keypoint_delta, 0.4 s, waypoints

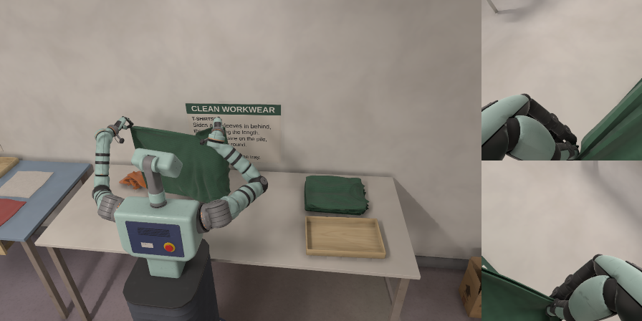R -168 906 1713, 6 57 82, 4 -82 57, 0, tips 13 34 105, 18 40 105, 3 37 105. L -666 941 1843, 33 58 74, -25 81 -53, 0, tips 12 -30 105, 18 -43 106, 3 -41 107. Base. Camera 1449, -3 55 83, 100 6 0

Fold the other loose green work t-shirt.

R495524479499517485499520488t506540472i495472481m502487491 L495527474495513491496514493t507458474i497527483m502517489
